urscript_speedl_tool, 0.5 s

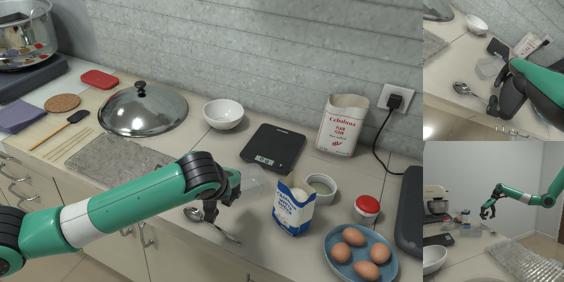R 27 664 550, -1 100 0, 55 0 84, 14, tips 24 34 133, 26 83 135, 8 54 93. Camera 754, 0 63 78, 100 -1 0

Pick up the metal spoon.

speedl(in_tool([-0.052, -0.010, 0.060, 0.00, -0.01, 0.01]), a=5)
rq_move(224)
set_thumb([0.000, 0.000, 0.000])
set_index([0.000, 0.000, 0.000])
set_middle([0.000, 0.000, 0.000])
